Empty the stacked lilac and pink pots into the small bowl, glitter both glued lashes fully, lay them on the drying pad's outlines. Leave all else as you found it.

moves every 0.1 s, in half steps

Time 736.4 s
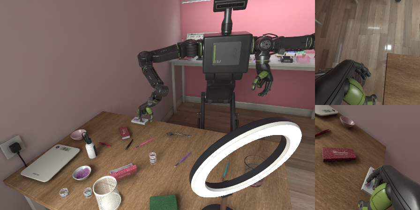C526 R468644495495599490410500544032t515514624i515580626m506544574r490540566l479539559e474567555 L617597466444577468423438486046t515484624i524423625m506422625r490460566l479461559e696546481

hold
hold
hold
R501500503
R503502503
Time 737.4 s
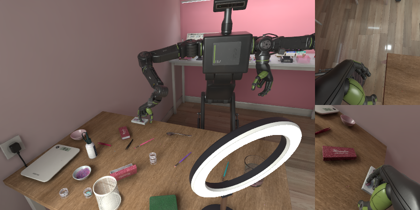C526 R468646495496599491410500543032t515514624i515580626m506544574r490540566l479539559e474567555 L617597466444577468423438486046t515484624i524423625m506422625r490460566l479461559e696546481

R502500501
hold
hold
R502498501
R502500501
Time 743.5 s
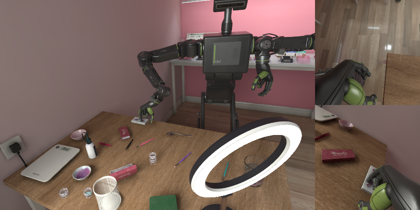C526 R469646497490598481410500543032t515514624i515580625m506544574r490540566l479539559e473567559 L617597466444577468423438486046t515484624i524423625m506422625r490460566l479461559e696546481

hold
R502498505
R503498503
R505498504
hold
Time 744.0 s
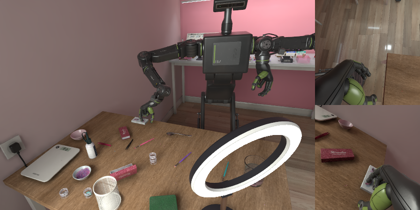C526 R469646498490598481410500543032t515514624i515579625m506544574r490540566l479539559e473567560 L617597466444577468423438486046t515484624i524423625m506422625r490460566l479461559e696546481

hold
hold
Ri500501500
hold
hold
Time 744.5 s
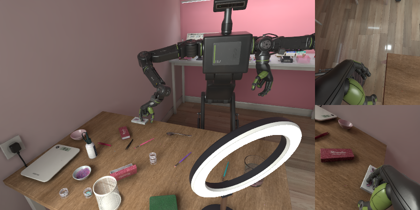C526 R469646498490598481410500543032t515514624i515579625m506544574r490540566l479539559e473567560 L617597466444577468423438486046t515484624i524423625m506422625r490460566l479461559e696546481

hold
hold
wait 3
R502496501
hold
R500496500
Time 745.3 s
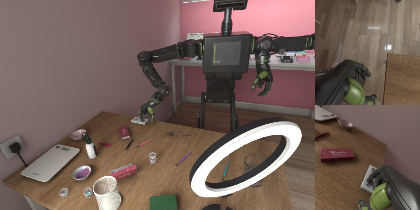C526 R469646498490598481410500543032t515514624i515580625m506544574r490540566l479539559e473567560 L617597466444577468423438486046t515484624i524423625m506422625r490460566l479461559e696546481

R500494500
R500492500
R502490501
R501484503
R500480504503502499500
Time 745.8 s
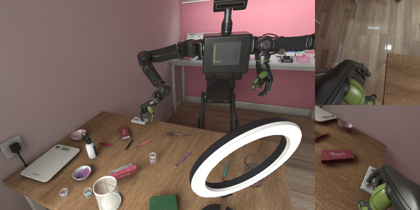C526 R469644498490598481410500543032t515514624i515580625m506544574r490540566l479539559e473567560 L617597466444577468423438486046t515484624i524423625m506422625r490460566l479461559e696546481

R500480506505504498500
R497480507506504496500
R493480508509504495500
R490480509511506494500
R489480511514508493500
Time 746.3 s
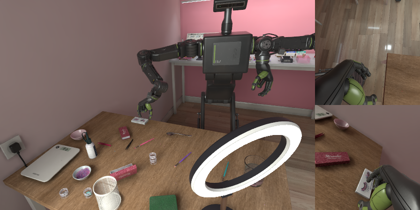C526 R467640500494599488412500547032t515514624i515580625m506544574r490540566l479539559e473565561 L617597466444577468423438486046t515484624i524423625m506422625r490460566l479461559e696546481

R491482511514508493500
R491482511514508493500
R491482511513508495500
R495486507508506497500
hold
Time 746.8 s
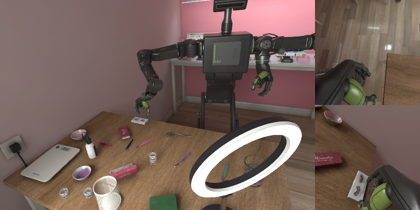C526 R464636503500600500415500553032t515514624i515580625m506544574r490540566l479539559e473564560 L617597466444577468423438486046t515484624i524423625m506422625r490460566l479461559e696546481

hold
hold
R501498503
hold
hold
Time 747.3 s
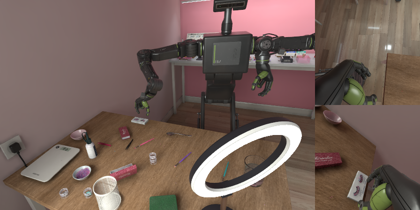C526 R464636503500600500416500554032t515514624i515580625m506544574r490540566l479539559e473564560 L617597466444577468423438486046t515484624i524423625m506422625r490460566l479461559e696546481

hold
hold
hold
hold
hold
hold
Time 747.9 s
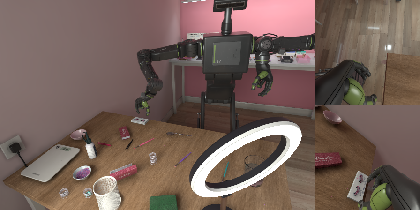C526 R464636503500600500416500554032t515514624i515580625m506544574r490540566l479539559e473564560 L617597466444577468423438486046t515484624i524423625m506422625r490460566l479461559e696546481

hold
hold
hold
hold
hold
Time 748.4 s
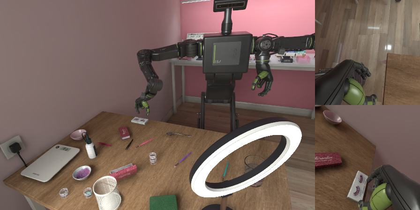C526 R464636503500600500416500554032t515514624i515580625m506544574r490540566l479539559e473564560 L617597466444577468423438486046t515484624i524423625m506422625r490460566l479461559e696546481

hold
hold
hold
hold
hold
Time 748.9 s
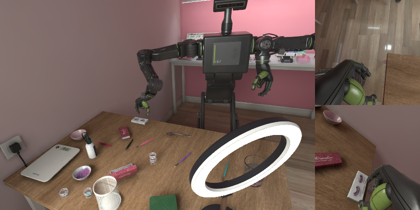C526 R464636503500600500416500554032t515514624i515580625m506544574r490540566l479539559e473564560 L617597466444577468423438486046t515484624i524423625m506422625r490460566l479461559e696546481

hold
hold
hold
hold
hold
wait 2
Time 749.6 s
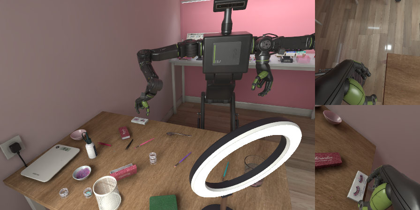C526 R464636503500600500416500554032t515514624i515580625m506544574r490540566l479539559e473564560 L617597466444577468423438486046t515484624i524423625m506422625r490460566l479461559e696546481

hold
R502498501500498500500
R500502504493492501500
R497508507486484503500
R496510509481480503500
